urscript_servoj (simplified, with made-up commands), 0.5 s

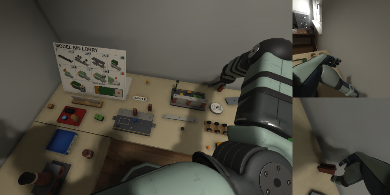R joints 113 43 -10 78 17 16 -28, 448 -640 925, -23 -41 -89, 87 -49 1, 20, tips 12 17 105, 13 63 105, 5 36 62, -9 34 55. L joints 168 -1 -4 139 54 -9 143, 361 450 1242, 66 55 -51, 72 -65 24, 81, tips 13 10 103, 18 -89 104, 3 -89 105, -11 -90 102. Torso joints 845. Base. Head -18 57. Camera 119 -23 1564, 51 -17 -84, -31 -95 0
right: servoj([1.9640, 0.7555, -0.1757, 1.3664, 0.2914, 0.2862, -0.4857])
right: rq_move(191)
right: set_thumb([0.012, 0.017, 0.105])
right: set_index([0.013, 0.063, 0.105])
right: set_middle([0.005, 0.036, 0.062])
right: set_ring([-0.009, 0.034, 0.055])
left: servoj([2.9353, -0.0197, -0.0771, 2.4223, 0.9383, -0.1530, 2.4895])
left: rq_move(0)
left: set_thumb([0.013, 0.010, 0.103])
left: set_index([0.018, -0.089, 0.104])
left: set_middle([0.003, -0.089, 0.105])
left: set_ring([-0.011, -0.090, 0.102])
set_torso([0.845])
set_base([0.000, 0.000, 0.0000])
set_head([-0.3187, 1.0030])

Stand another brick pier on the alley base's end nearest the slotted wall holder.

right: servoj([1.8753, 0.7554, -0.1370, 1.3234, 0.2756, 0.3083, -0.4614])
right: rq_move(234)
right: set_thumb([0.012, 0.027, 0.105])
right: set_index([0.013, 0.054, 0.105])
left: servoj([2.9357, -0.0193, -0.0777, 2.4228, 0.9382, -0.1522, 2.4893])
set_base([0.000, 0.000, -0.0003])
set_head([-0.3176, 1.0031])
